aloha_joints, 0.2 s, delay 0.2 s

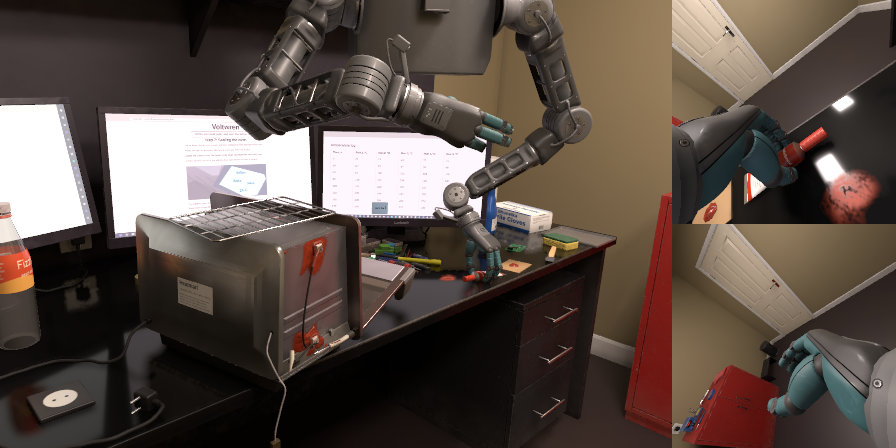R joints 33 31 -35 91 102 -64 28, 505 -26 450, -56 79 -26, 83 51 -24, 52, tips 15 13 125, 24 81 126, 6 80 125, -10 40 66. L joints -13 38 -87 96 139 85 -42, 39 192 18, -1 2 -100, -82 -57 0, 31, tips 15 -23 125, 24 -68 126, 6 -70 126, -10 -43 56. Torso joints 647. Base. Camera 1364 -397 522, -96 14 -26, 14 99 2
[-0.231, 0.664, -1.525, 1.678, 2.427, 1.490, -0.731, 0.32, 0.015, -0.023, 0.125, 0.024, -0.068, 0.126, 0.006, -0.070, 0.126, -0.010, -0.043, 0.056, 0.571, 0.535, -0.612, 1.585, 1.787, -1.118, 0.481, 0.54, 0.015, 0.013, 0.125, 0.024, 0.081, 0.126, 0.006, 0.080, 0.125, -0.010, 0.040, 0.066, 0.647, 0.000, 0.000, 0.000]

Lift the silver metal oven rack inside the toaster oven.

[-0.221, 0.698, -1.549, 1.749, 2.430, 1.525, -0.735, 0.55, 0.015, -0.012, 0.124, 0.024, -0.081, 0.125, 0.006, -0.080, 0.126, -0.010, -0.041, 0.063, 0.569, 0.534, -0.612, 1.584, 1.787, -1.118, 0.479, 0.54, 0.015, 0.013, 0.125, 0.025, 0.081, 0.126, 0.006, 0.080, 0.126, -0.010, 0.040, 0.066, 0.648, 0.000, 0.000, 0.000]
